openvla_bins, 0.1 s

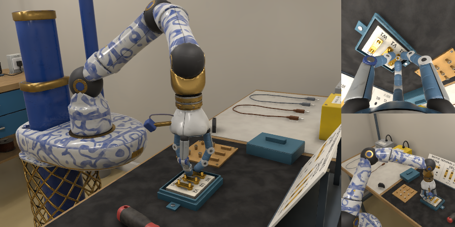R 48 126 763, 5 95 31, 35 -30 89, 14, tips 0 -16 146, 13 7 146, -13 7 146. Base. Camera 402, -5 -95 -31

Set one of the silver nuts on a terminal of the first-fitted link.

128 127 128 128 128 128 28 128 128 128 128 128 128 128 128 128 128 128 128
